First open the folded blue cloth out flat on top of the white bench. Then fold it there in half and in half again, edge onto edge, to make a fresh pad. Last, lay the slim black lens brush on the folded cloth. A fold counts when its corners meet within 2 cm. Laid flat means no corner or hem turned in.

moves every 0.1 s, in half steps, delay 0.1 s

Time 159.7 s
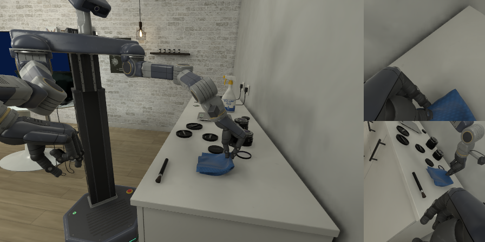C518 R433557337514598511576482563013t515527624i515567626m507544574r490540566l478539560e391527384 L537572384498600500400498509000t513459625i516445626m506455563r490457556l478458551e497511465

L448438505498498469500
L438442507497496471500
L431446509499496473500
L425454508500496478500e484472477
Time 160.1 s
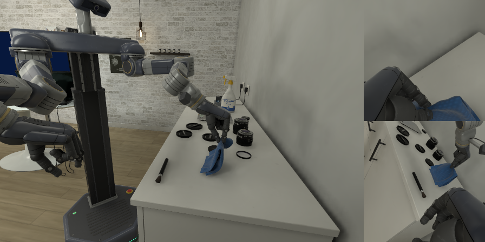C518 R433557337514598511576482563013t515527624i515567626m507544574r490540566l478539560e391526384 L527558385524597498403524506000t513459625i516445626m506455563r490457556l478458551e498503466

L423462510501496484500e482478474
L423478510501498496500e486488479
L425492510501500506500e489494484
L426498513502500509500
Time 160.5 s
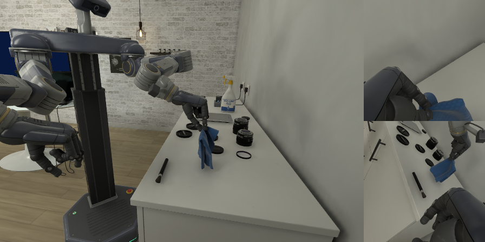C518 R432557337514598511576482563013t515527624i515567626m507544574r490540566l478539560e391526384 L511550387535594498407535504000t513459625i516446626m506455563r490457556l478458551e495498462

L428500513502500511500
L439500511500500508500
L454500508501500506500
L473500503
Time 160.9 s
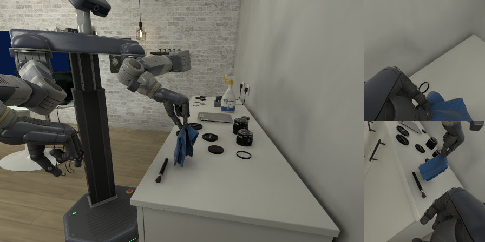C518 R433557337514598511576482563013t515527624i515567626m507544574r490540566l478539560e391526384 L496550389529596498405529504000t513459625i516446626m506455563r490457556l478458551e493498459

L491500502
hold
hold
hold
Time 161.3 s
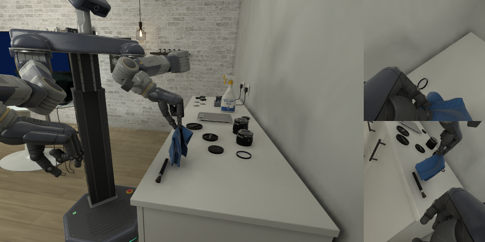C518 R433557337514598511576482563013t515527624i515567626m507544574r490540566l478539560e391526384 L492550390528596499404528505000t512459625i516446626m506455563r490457556l478458551e492499458

hold
L502500502
hold
hold
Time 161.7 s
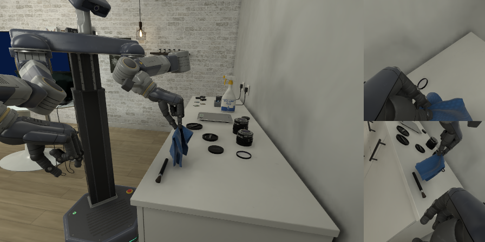C518 R433557337514598511576482563013t515527624i515567626m507544574r490540566l478539560e391526384 L493550390528596499404528505000t512459625i516446626m506455563r490457556l478458551e492499458

hold
hold
hold
hold
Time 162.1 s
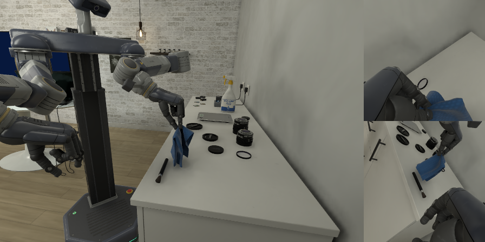C518 R433557337514598511576482563013t515527624i515567626m507544574r490540566l478539560e391526384 L493550390528596499404528504000t512459625i516446626m506455563r490457556l478458551e492499458

hold
hold
hold
hold
